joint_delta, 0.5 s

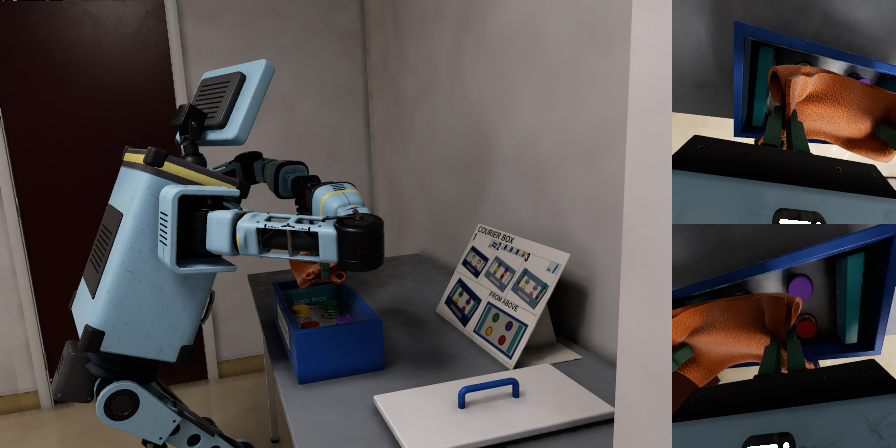R joints 107 54 -74 134 92 -92 97, 369 -186 211, 3 13 -99, -29 -95 -13, 9. L joints 130 14 -101 103 105 -73 68, 422 -20 210, -4 -11 -99, -30 -95 12, 8. Torso joints 416. Base. Camera -250 -1335 591, 49 85 -19, 86 -51 -6

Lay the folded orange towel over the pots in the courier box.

R501496499498500497505496 L499503500501500500498496 B474461500
